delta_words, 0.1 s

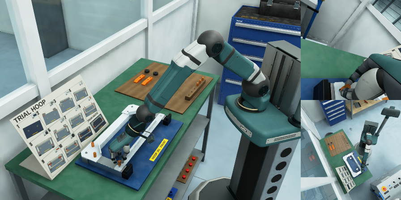R -123 847 823, -4 100 -1, -93 -4 -36, 1, tips 15 35 124, 16 57 125, 7 45 63. Base. Camera 1746, 0 55 83, 100 -1 0

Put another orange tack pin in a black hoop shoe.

R down 4 tipaway 0 close 1t502513496i502488496m500500500 B500500500
